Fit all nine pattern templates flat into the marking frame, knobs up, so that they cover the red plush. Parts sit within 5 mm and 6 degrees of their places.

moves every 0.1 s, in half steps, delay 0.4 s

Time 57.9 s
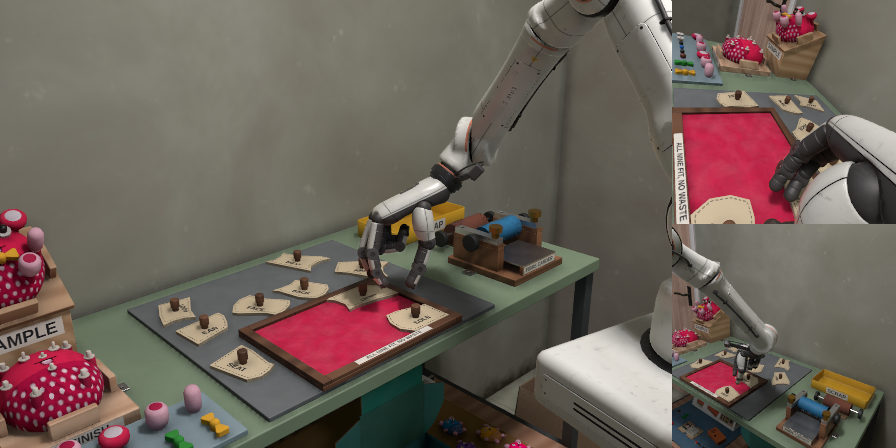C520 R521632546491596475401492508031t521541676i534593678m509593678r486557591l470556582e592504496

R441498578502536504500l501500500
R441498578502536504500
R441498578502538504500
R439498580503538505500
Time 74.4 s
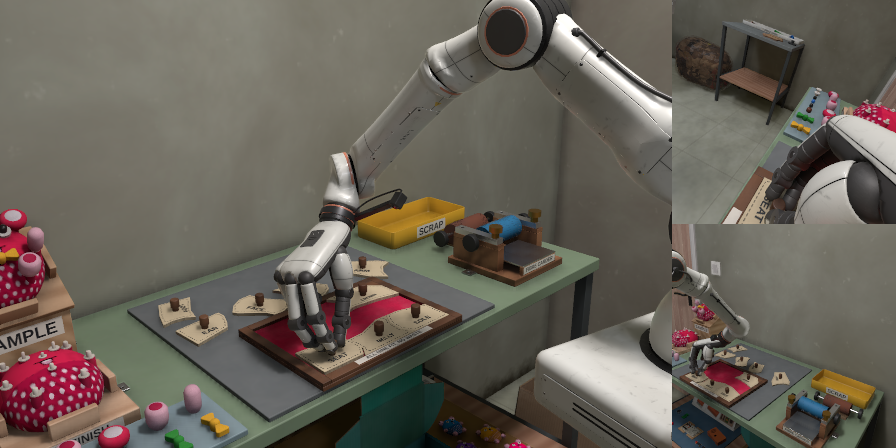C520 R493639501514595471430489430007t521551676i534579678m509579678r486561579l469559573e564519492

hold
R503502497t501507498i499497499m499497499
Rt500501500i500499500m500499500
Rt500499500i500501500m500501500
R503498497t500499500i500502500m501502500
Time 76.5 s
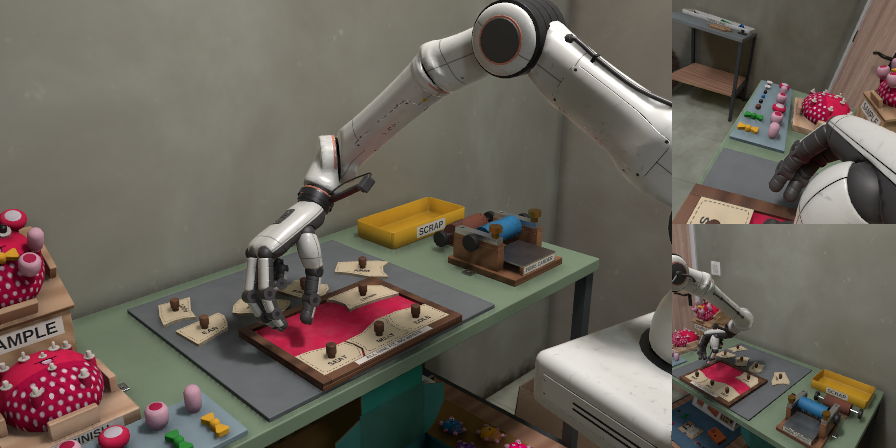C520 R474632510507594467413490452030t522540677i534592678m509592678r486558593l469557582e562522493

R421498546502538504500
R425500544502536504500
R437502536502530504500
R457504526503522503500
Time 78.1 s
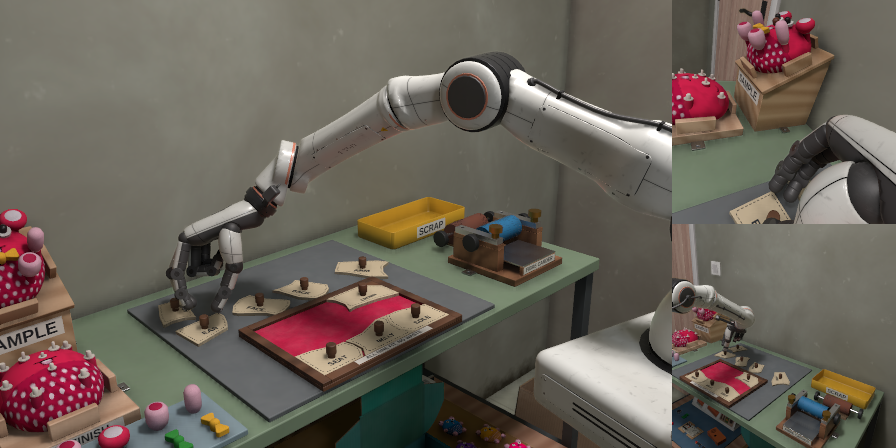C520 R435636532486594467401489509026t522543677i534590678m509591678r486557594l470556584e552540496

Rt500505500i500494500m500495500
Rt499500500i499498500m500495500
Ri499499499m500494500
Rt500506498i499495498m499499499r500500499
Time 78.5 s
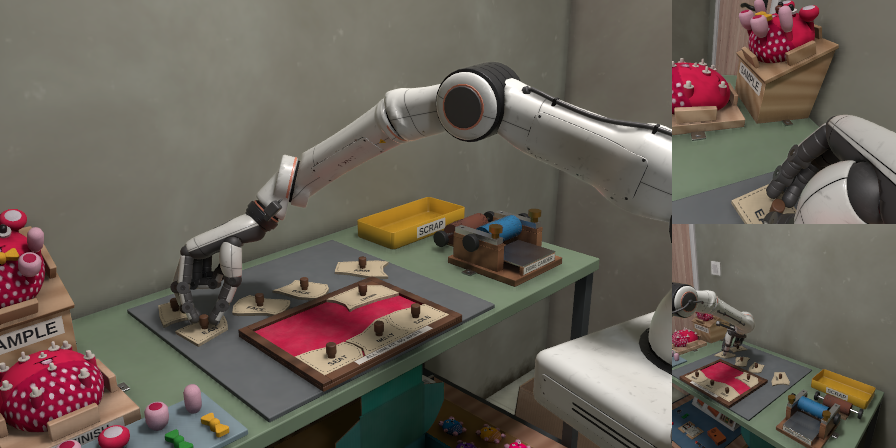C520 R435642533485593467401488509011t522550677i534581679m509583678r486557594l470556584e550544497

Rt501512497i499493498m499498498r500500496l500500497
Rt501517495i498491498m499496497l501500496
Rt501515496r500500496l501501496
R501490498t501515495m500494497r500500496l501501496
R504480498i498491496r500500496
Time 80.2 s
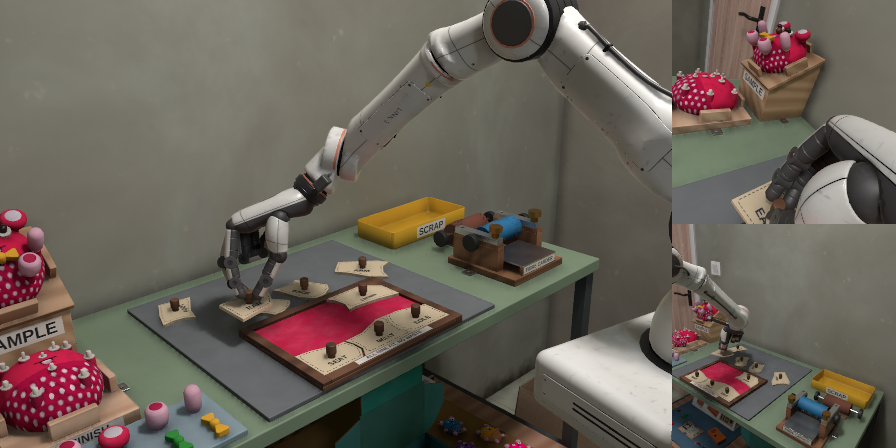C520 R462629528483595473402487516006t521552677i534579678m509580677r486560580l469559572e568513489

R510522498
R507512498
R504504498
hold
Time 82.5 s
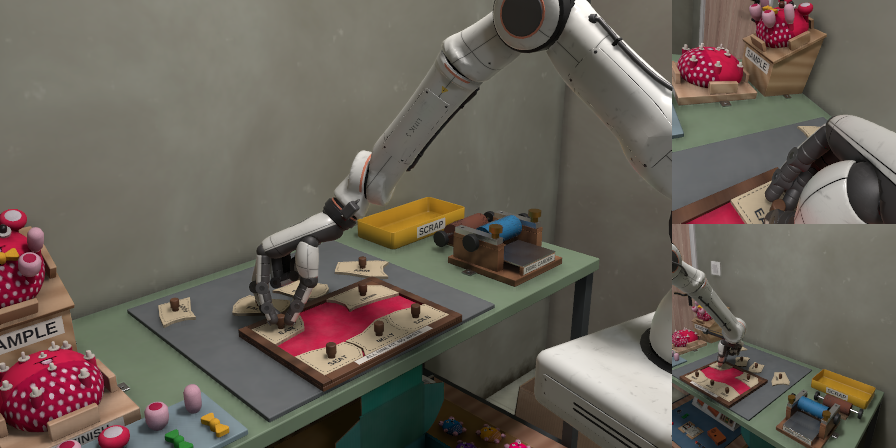C520 R470640526485595473403491521008t521550677i534578678m509579677r485561579l469560572e568513490

R501476498499502502500t500490499i500511500m500510500
R499474502t500492500m500508501r500497508l500499506
R492476506500504500500t500497500m500505501r500498505l501497509
R475478513500510500500r501496506
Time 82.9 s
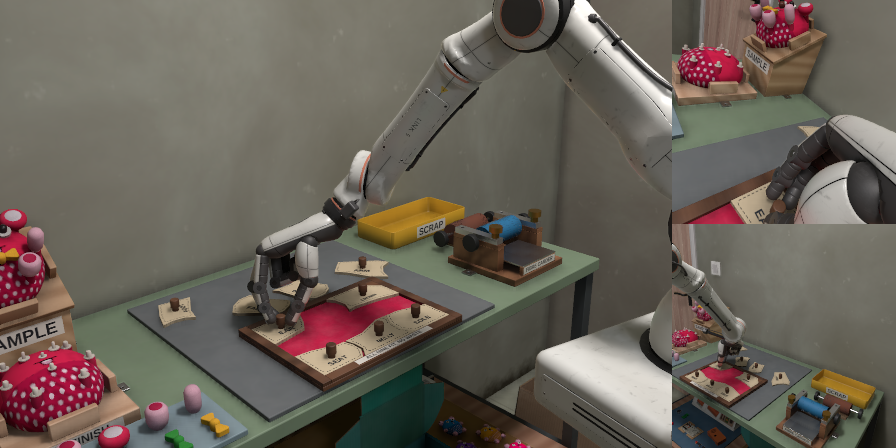C520 R470639526485595473403491521015t521547677i534583678m509584677r485561580l469559572e568513489

R457480519499516502500r501497505l501500504
R438486529499522502500l501500503
R423490537500530503500r500500503
R416494539500532503500r499501502
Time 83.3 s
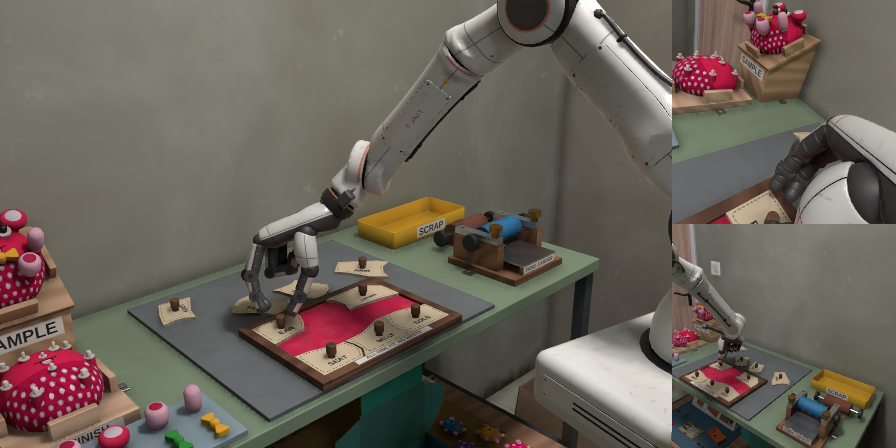C520 R468634527484595473403491524031t521539677i534591678m509592678r486558586l469556580e569511488

R414496539502532504500
R419496539502532504500r500501502
R426494534502530504500r500501502
R433494529503526505500r500501501
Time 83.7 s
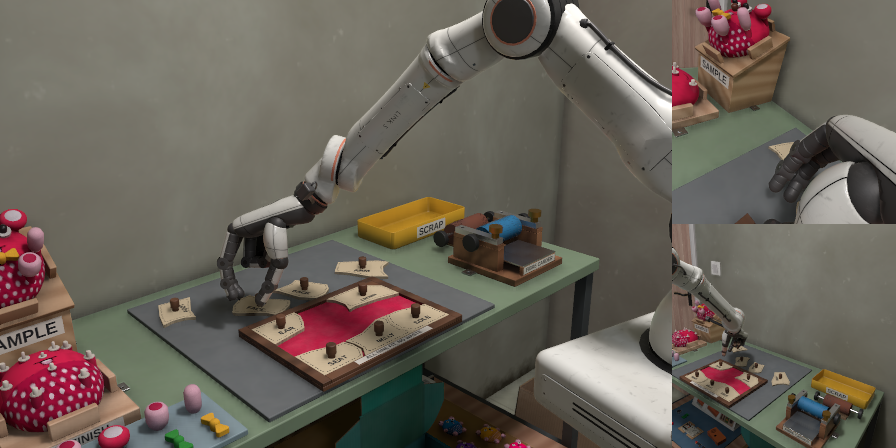C520 R450632535478594475411491544030t521540676i534592678m509592678r486555592l470556584e562517488

R441496526503522503500
R448496524503520503500
R449496522502520504500
R452500519502518504500
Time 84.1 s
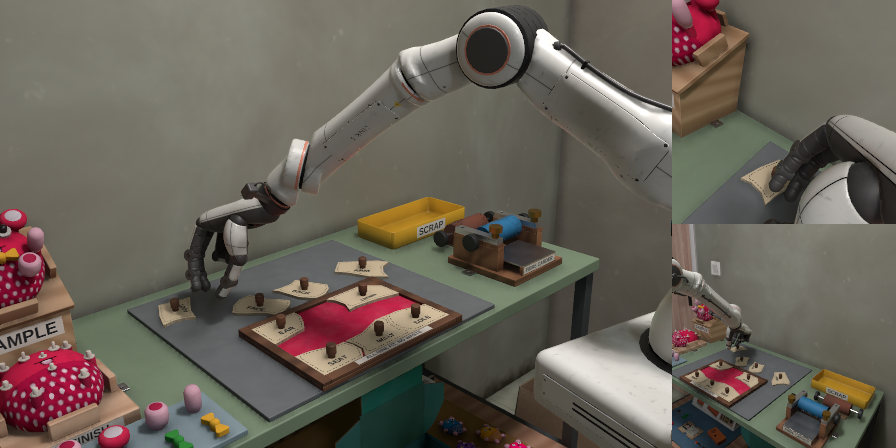C520 R433632544472594480422490562030t521540676i534592678m509592678r486557594l470556584e554526488

R460504516503514503500
R477508512503510503500
R489508506502506501500
R496502502502504501500
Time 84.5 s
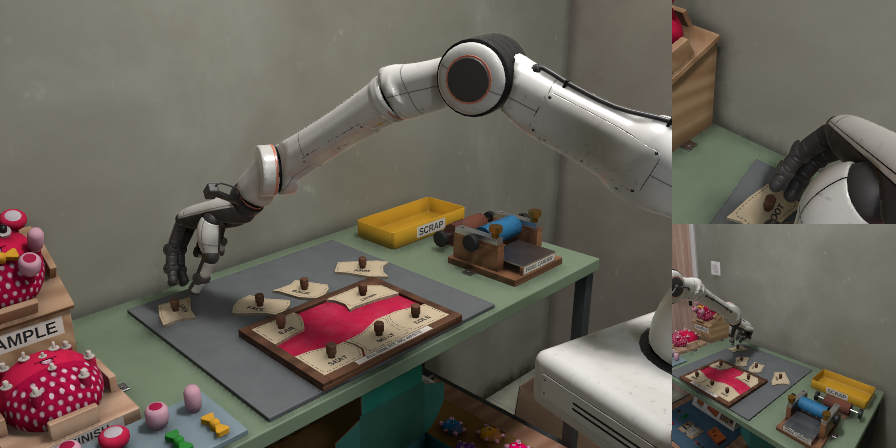C520 R423632548469594483431490572030t521540676i534592678m509592678r486557594l470556584e549533488

hold
hold
hold
R504514501t500503500i500496500m500496500
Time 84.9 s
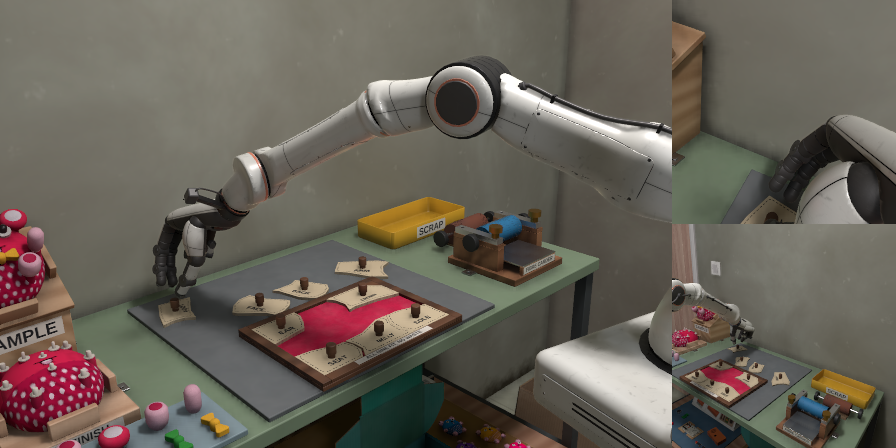C520 R418634551468594486436489576030t521540676i534592678m509592678r486557594l470556584e546540488

R504528501t500504500i500495500m500495500
R504532498t500504500i500494500m500495500
R501524498t500504500i500494500m500495500
R504518498t500504500i500494500m500495500
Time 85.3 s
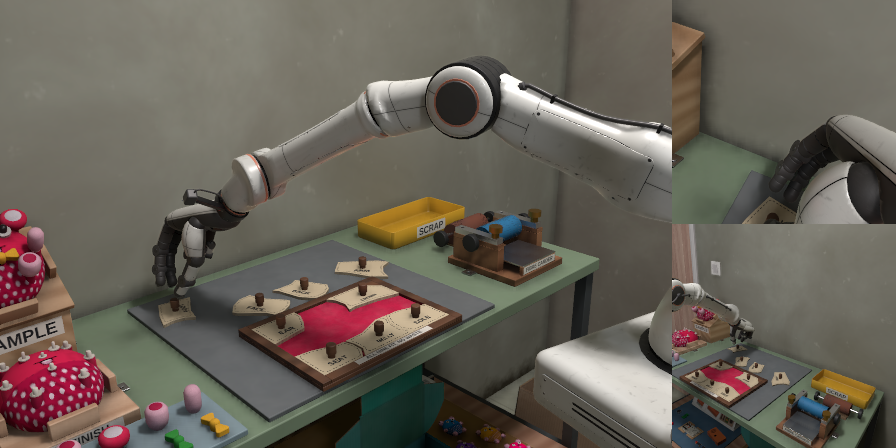C520 R418634551467593487436488576030t521540676i534592678m509592678r486557594l470556584e545540487

R503508500t500504500i499494500m500494500
R503502500t500504500i499494500m500494500
Rt500504501i500494500m500494500
Rt500499500i500499499m500494499
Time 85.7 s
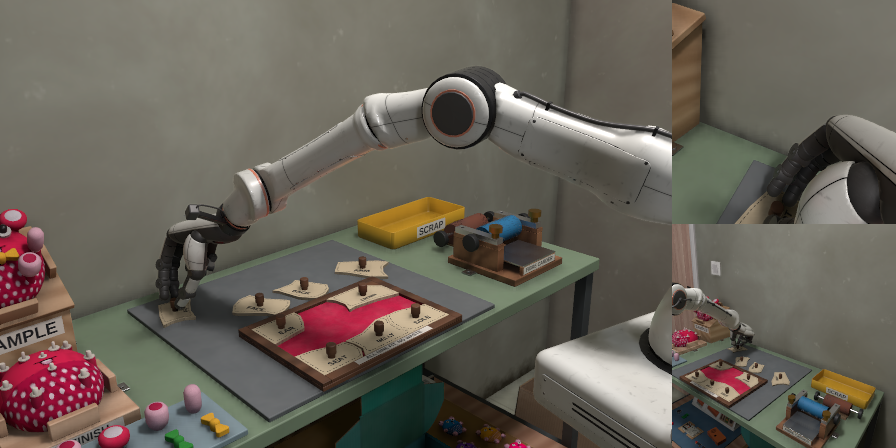C520 R418641551467594487436488576017t521546676i534584678m509585678r486557594l470556584e544544488

Rt500503499i499497499m500498499
Rt501509497i499495498m500497498r500501497l501500498
Rt501511497i499494498m500497498r500500496l501501496
R503496500t501512497i499494498m499496498r500500496
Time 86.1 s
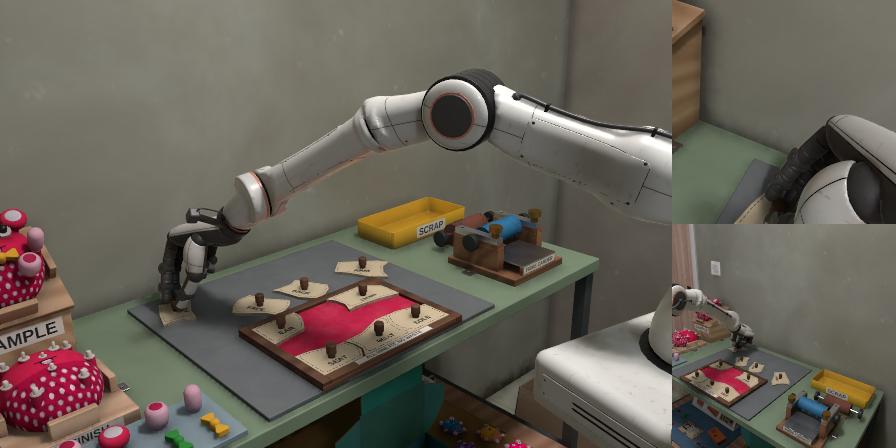C520 R418642551467593487436488576009t521548677i534579679m509578679r486557594l470556584e544545488

R503490500r500500496l501501496
R503478500r500500496l501501497
R507462498r500501496l500501497
R514450499500504500500i498493497m500495497r500501496l500500497
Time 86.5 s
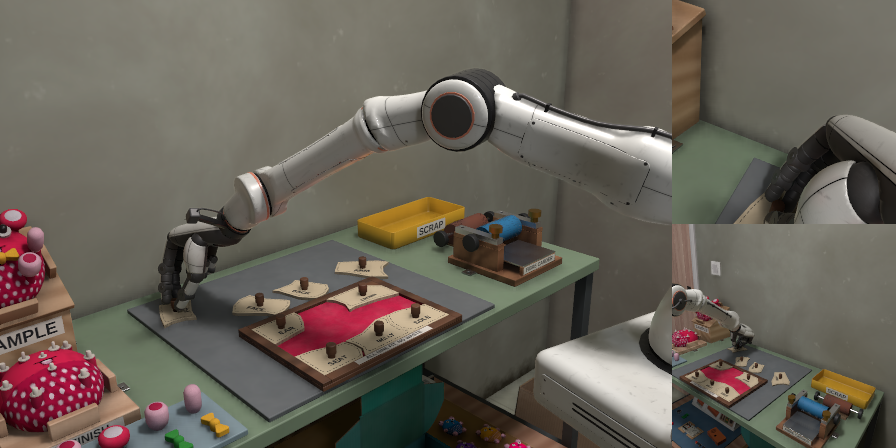C520 R418642551467594487436488576008t522549676i534578678m509578678r486557590l470557581e544545488

R531450498500512500500t501512496r500501496l500501497
R544458495500516500500t501513496r499501496l500501497
R548474494501516498500r499501497l500501497
R546488495500516497500i498493498r499502498
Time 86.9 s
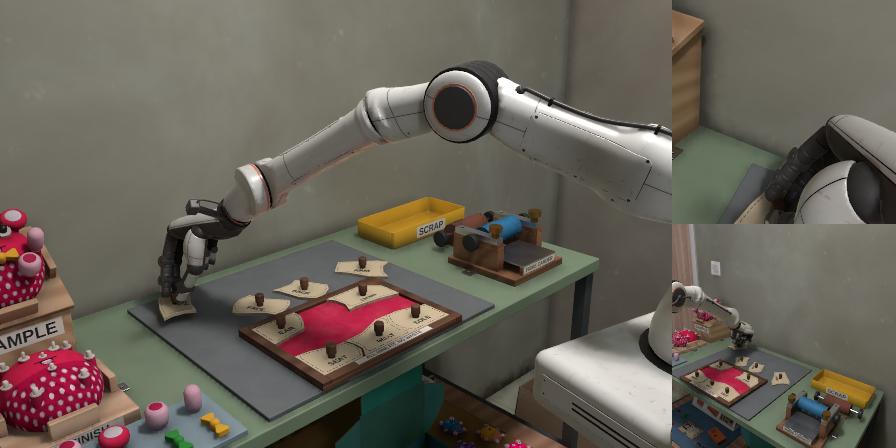C520 R418637551467593487437488576007t521550677i534578678m508578678r486558585l470558577e545542488

R545494494500516497500
R546492495500516497500
R549494495500518497500t502513496r500502499
R553498493500520497500
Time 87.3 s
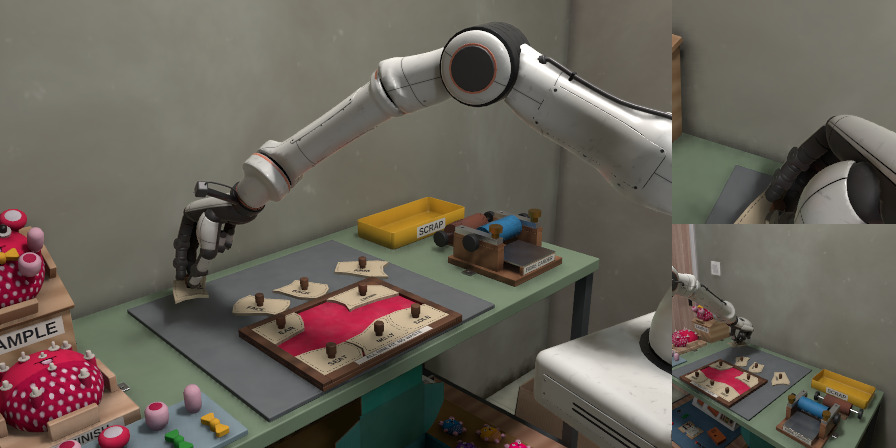C520 R427630551465593491446488583007t521550676i534578678m508578677r486558581l469559573e550529484

R556500493500520497500
R563498494500522497500
R577500493500530497500
R589500492500534497500
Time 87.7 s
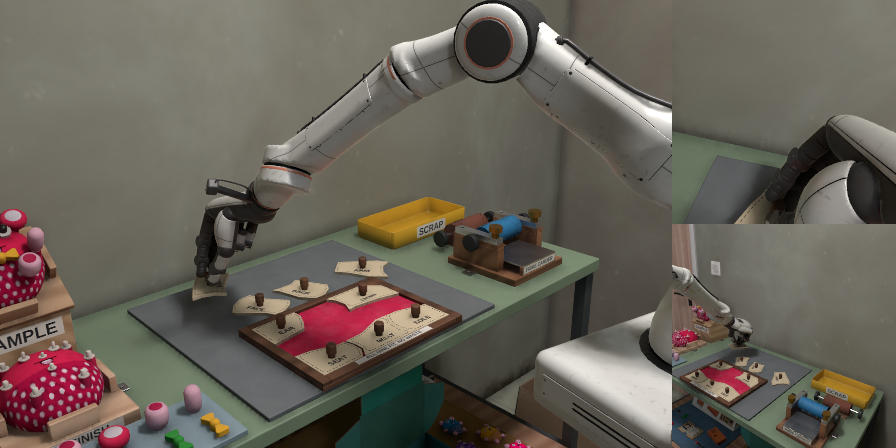C520 R437629550465594496458488590007t521550676i534578678m508578677r486561580l469559573e554521481

R594500491500534497500
R596500493500536497500
R593502493500536497500
R592502494498536496500
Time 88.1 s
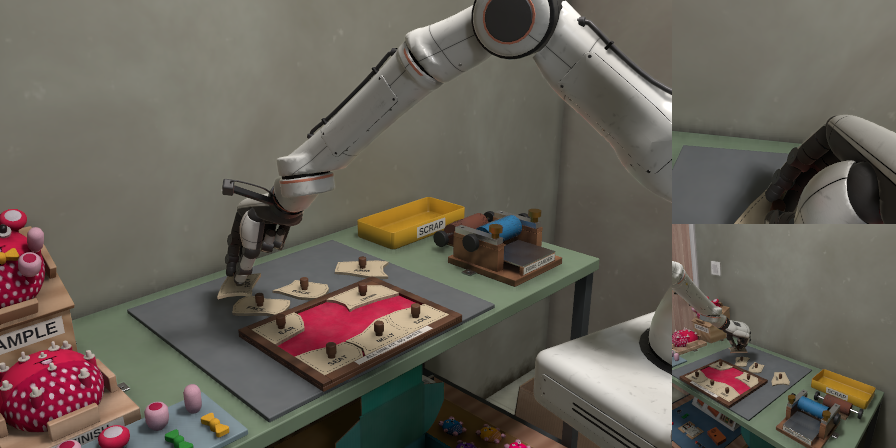C520 R454628549466594504480488597007t521550676i534578678m508578677r486561580l469559572e560511475

R593500493498536496500
R593500493498534496500
R593500493498534496500
R592500494498536496500
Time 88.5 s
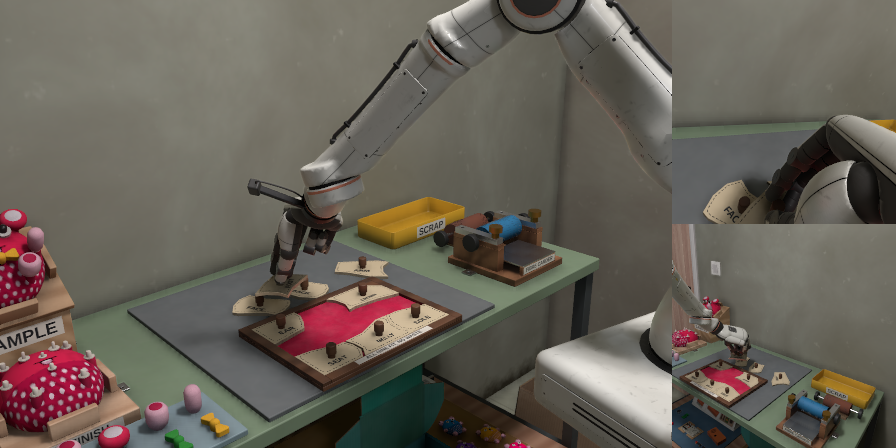C520 R475628549468594513507489599007t521550676i534578678m508578677r486561580l469559572e566504471

R592500494498536496500
R592502494498536496500
R592502494498536496500
R586506495498534496500
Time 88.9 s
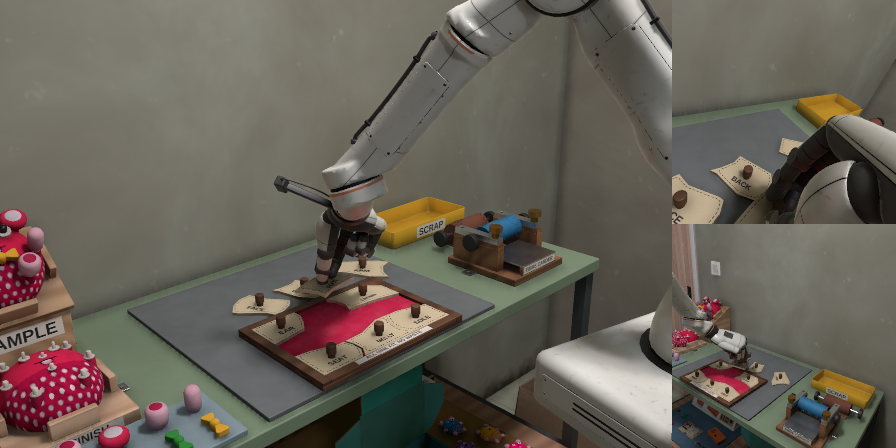C520 R495628548473594520532489594007t521550676i534578678m508578677r486561580l469559572e571500468

R569514496498528496500
R548524496498520496500
R531532498498512499500
R517528499498506499500
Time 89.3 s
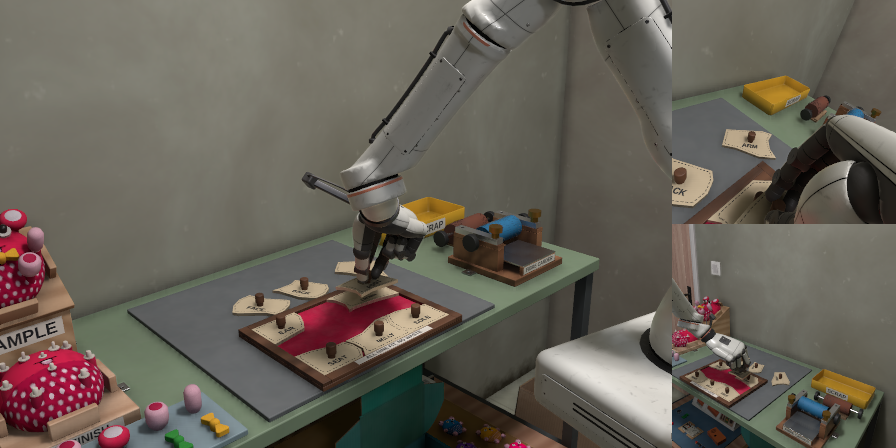C520 R514629547480595525555490583007t521550676i534578678m508578677r486561580l469559572e574497467

R508520499
R503510500
hold
hold
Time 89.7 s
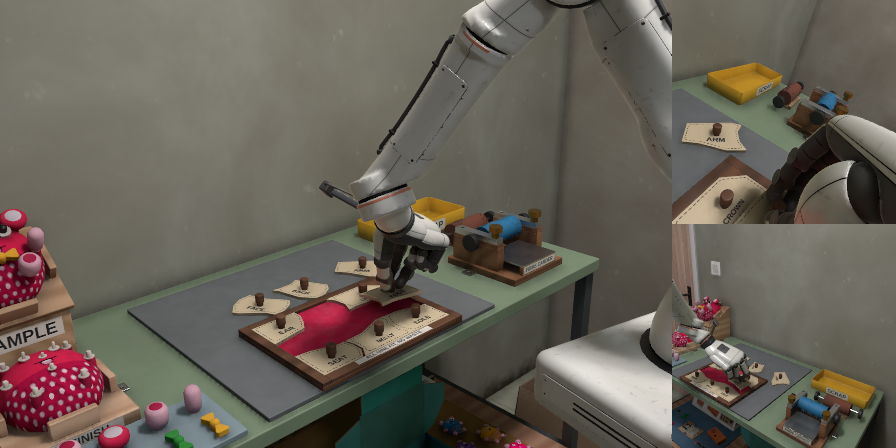C520 R521634546483595526563490577007t521550676i534578678m508578677r486561580l469559572e573499468

R501500496504502501500
R500502494506504502500
R500504497
R501504498
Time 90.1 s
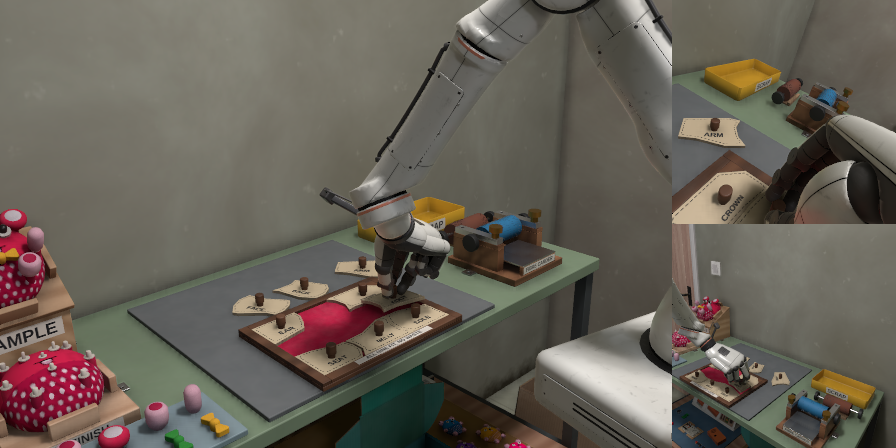C520 R522637546484595526563490577007t521550676i534578678m508578677r486561580l469559572e571500469

R503504500
R503506500
R503506500
R503504500
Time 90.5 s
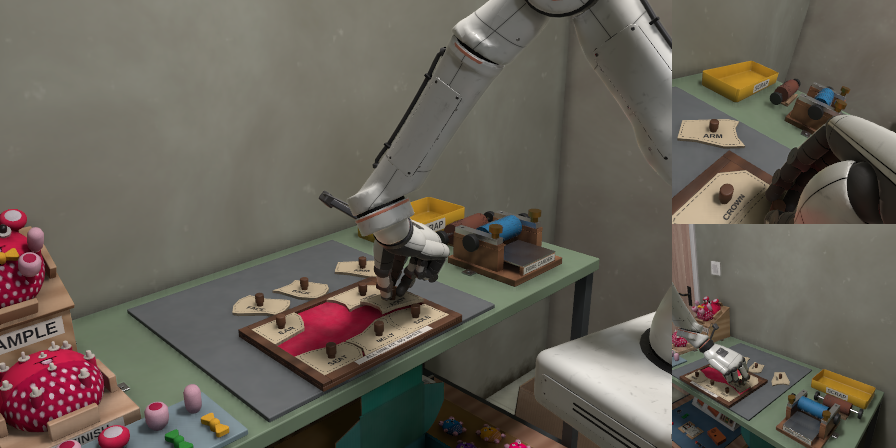C520 R521638546484594529565488575007t521550676i534578678m508578677r486561580l469559572e570501469

R504502501
R506502502i498492497m500496499
hold
hold
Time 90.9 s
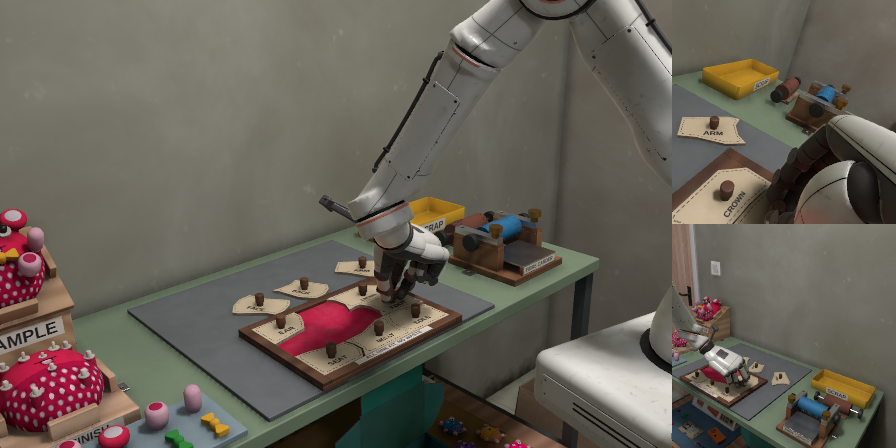C520 R521639546484594529565488575007t521550676i534578678m508578677r486561580l469559572e569502470

hold
Rt501507498i499496499m500498499
R504500501t500501500i500500501m500501500
Rt500499500i500501500
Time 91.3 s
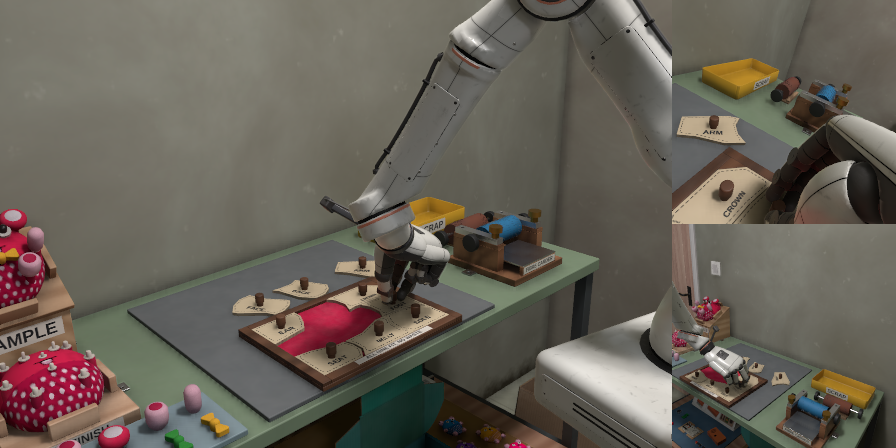C520 R521640546484594529565488575007t521549676i533578679m509578678r486561580l469559572e568502470

R503498500t500499500i500502500m500502500
Rt500499499i500502499m500503500
R503494500t500498500i500503500m500503500
R503486500t500492500i500511500m500510500r500497504l500499502
R501478498t500490500i500512500m500511500r500496505l501497508
R497474500t500494500m500509500r500498509l500499506
R490476505500502500500t501500500i500503500r500499507l500499503
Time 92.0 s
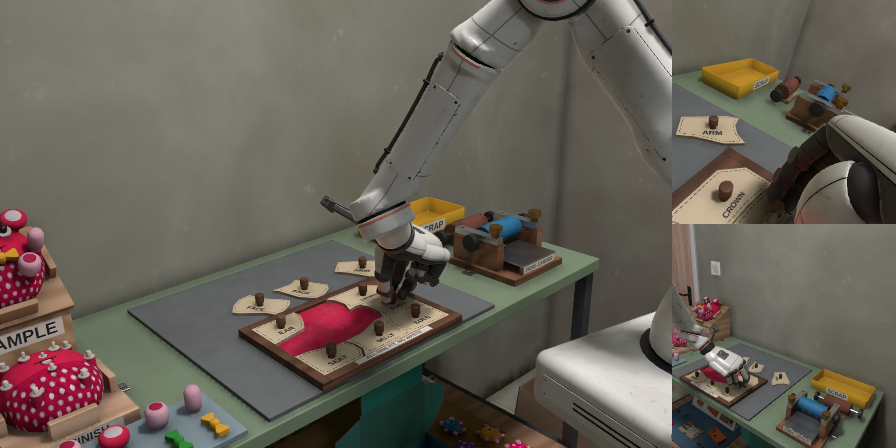C520 R522639547484594528565488575013t521546676i533581678m509581678r486561580l469559572e569502470

R474478515500506500500t500503500r500500503l500500502
R456482523502510501500t500502500r500500503l501500502
R433488535502514501500r500500503l501500502
R418492543502516501500r500500503l501500502
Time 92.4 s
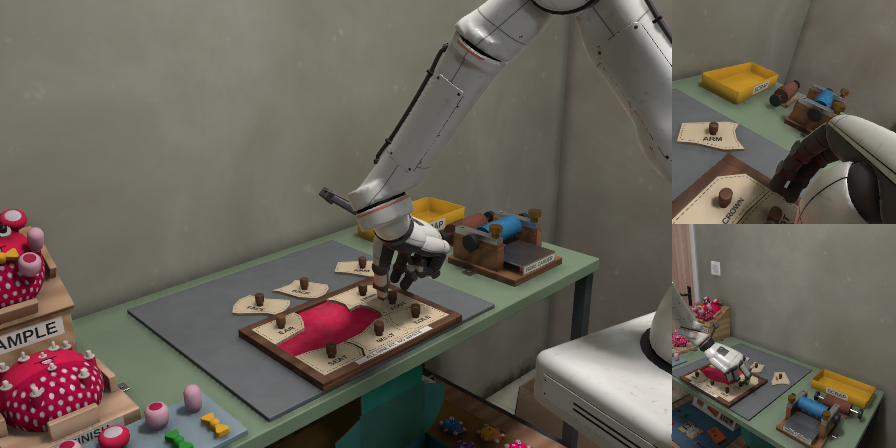C520 R521635547484594529565488575033t521539677i533592678m509592678r486557589l469557579e571500469

R413496546502518501500r500500502l500500502
R413498546502518501500l500500502
R416498546503516503500r500500501l500499502
R421498543503514503500
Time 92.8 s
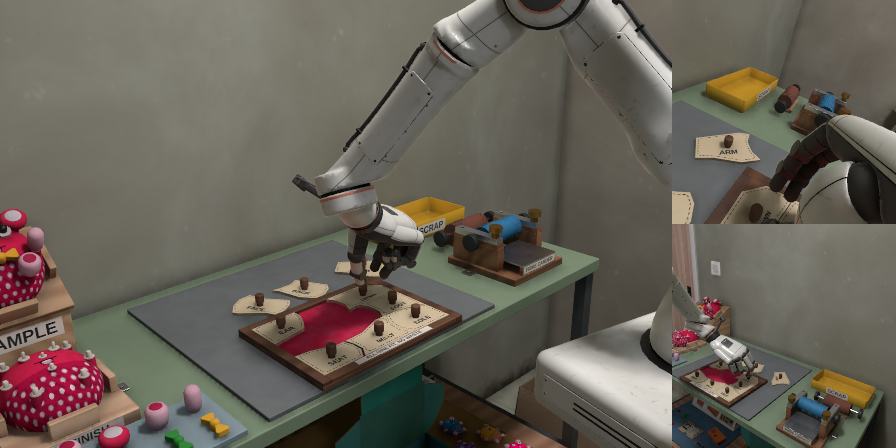C520 R509632553486594530571488569031t521540677i533592678m509592678r486557592l469557581e565504471

R432498536503512503500l501499501
R446502530503510505500
R465504520503506505500
R482506511503502503500
